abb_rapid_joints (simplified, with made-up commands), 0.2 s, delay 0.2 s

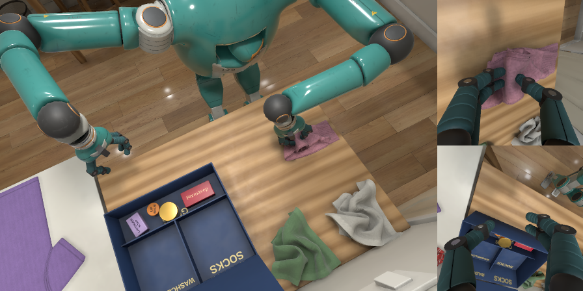R joints 101 121 -68 115 111 -91 -105, 370 -461 189, -1 1 -100, -58 82 1, 52, tips 0 -35 145, 12 34 147, -12 34 147. L joints 115 38 -88 106 -94 98 170, 445 75 32, 8 36 -93, 19 91 37, 16, tips 0 17 146, 12 -16 147, -12 -16 147. Torso joints 385. Base. Camera 719 -216 852, -39 5 -92, 34 94 -9
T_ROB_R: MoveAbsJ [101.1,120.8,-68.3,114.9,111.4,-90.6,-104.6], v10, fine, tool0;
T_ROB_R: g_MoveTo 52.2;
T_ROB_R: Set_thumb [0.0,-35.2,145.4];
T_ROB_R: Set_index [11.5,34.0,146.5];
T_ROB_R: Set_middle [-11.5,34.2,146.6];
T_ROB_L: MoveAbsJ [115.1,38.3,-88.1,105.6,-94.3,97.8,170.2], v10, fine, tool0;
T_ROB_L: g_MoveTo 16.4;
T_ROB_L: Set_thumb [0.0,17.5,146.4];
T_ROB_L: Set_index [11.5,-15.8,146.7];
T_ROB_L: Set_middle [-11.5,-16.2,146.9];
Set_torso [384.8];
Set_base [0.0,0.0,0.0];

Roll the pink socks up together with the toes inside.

T_ROB_R: MoveAbsJ [101.2,120.8,-68.2,114.9,111.4,-90.7,-104.5], v10, fine, tool0;
T_ROB_R: Set_thumb [0.0,-34.9,145.3];
T_ROB_R: Set_index [11.5,33.8,146.5];
T_ROB_R: Set_middle [-11.5,34.4,146.5];
T_ROB_L: MoveAbsJ [116.1,34.5,-90.9,103.0,-94.8,101.9,171.4], v80, fine, tool0;
T_ROB_L: g_MoveTo 0.6;
T_ROB_L: Set_thumb [0.0,16.7,145.1];
T_ROB_L: Set_index [11.5,-8.7,146.4];
T_ROB_L: Set_middle [-11.5,-9.2,146.8];
